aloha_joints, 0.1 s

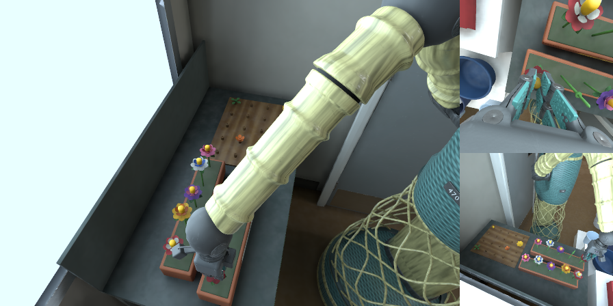R joints 133 -13 12 88 -1 -43 47, 809 4 198, 2 -1 -100, -48 -88 0, 12. Torso joints 638. Base. Camera 808 222 912, -13 -62 -78, -97 22 -2
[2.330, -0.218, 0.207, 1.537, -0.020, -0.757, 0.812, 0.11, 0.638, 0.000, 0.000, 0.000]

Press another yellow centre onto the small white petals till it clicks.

[2.333, -0.219, 0.207, 1.540, -0.019, -0.761, 0.811, 0.00, 0.638, 0.000, 0.000, 0.000]
